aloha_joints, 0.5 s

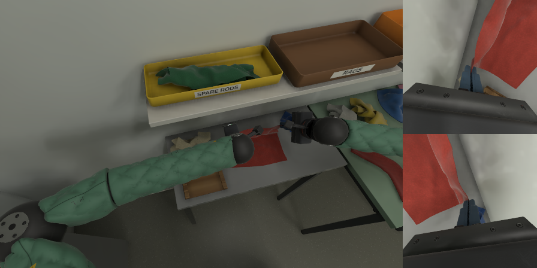R joints 79 55 -79 124 48 -73 -12, 770 -188 112, 66 12 -74, 75 -14 64, 1. L joints 96 39 -100 120 49 -69 4, 775 34 110, 65 -16 -74, -76 -10 -64, 2. Torso joints 504. Base. Camera 417 211 748, 52 -9 -85, -21 -98 -3
[1.675, 0.672, -1.737, 2.091, 0.860, -1.210, 0.066, 0.02, 1.374, 0.953, -1.384, 2.165, 0.844, -1.275, -0.207, 0.01, 0.504, 0.000, 0.000, 0.000]

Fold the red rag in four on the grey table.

[1.667, 0.693, -1.745, 2.147, 0.878, -1.222, 0.043, 0.00, 1.357, 0.964, -1.393, 2.240, 0.829, -1.351, -0.146, 0.00, 0.504, 0.000, 0.000, 0.000]
